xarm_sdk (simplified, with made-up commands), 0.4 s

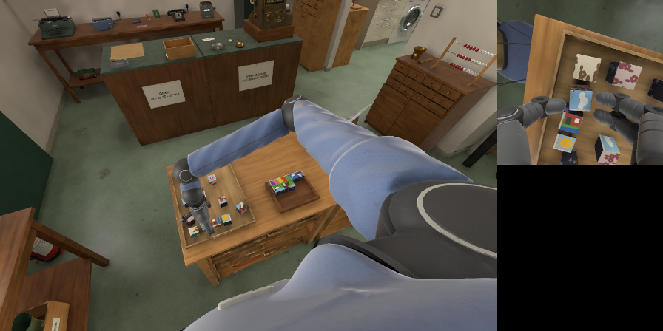R 570 -48 56, 0 0 -100, 99 11 0, 44, tips 0 -34 159, 15 32 160, -15 33 160. Base. Head -28 50. Camera 125 -41 958, 56 -30 -77, -47 -88 0
arm.set_servo_cartesian([570.5, -47.7, 55.7, -179.9, 0.2, 96.4])
arm.set_gripper_position(246)
arm.move_thumb(0.0, -34.1, 158.9)
arm.move_index(15.2, 32.2, 159.9)
arm.move_middle(-15.2, 32.6, 160.4)
base.move(0.0, 0.0, 0.0)
head.move(-27.9, 50.1)

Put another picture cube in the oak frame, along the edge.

arm.set_servo_cartesian([571.4, -48.2, 43.0, -179.8, 0.2, 95.9])
arm.set_gripper_position(248)
arm.move_thumb(0.0, -33.8, 158.9)
arm.move_index(15.2, 32.3, 159.4)
arm.move_middle(-15.2, 33.3, 160.3)
base.move(0.0, -0.1, 0.0)
